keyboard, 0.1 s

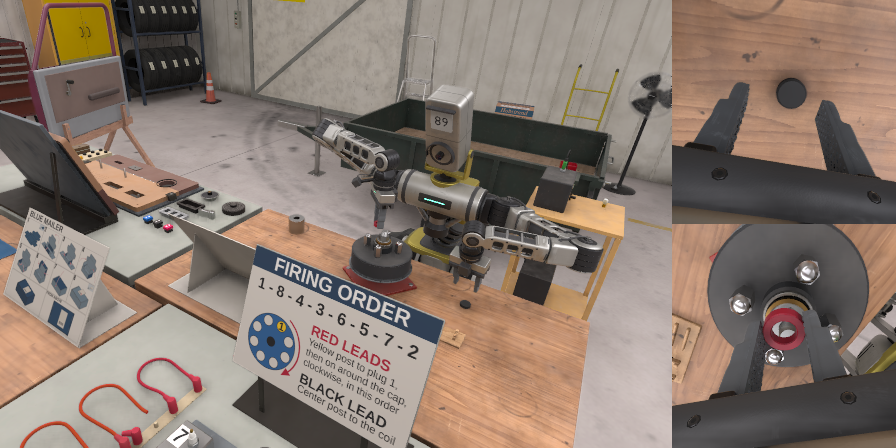R 174 641 1223, -1 100 0, -17 0 99, 31. L 454 779 1101, 15 97 20, 80 0 -60, 56. Base. Camera 865, 3 47 88, 100 -6 0

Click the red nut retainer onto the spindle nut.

R> d6 f3 w1 x31 L> d3 f8 s2 q1
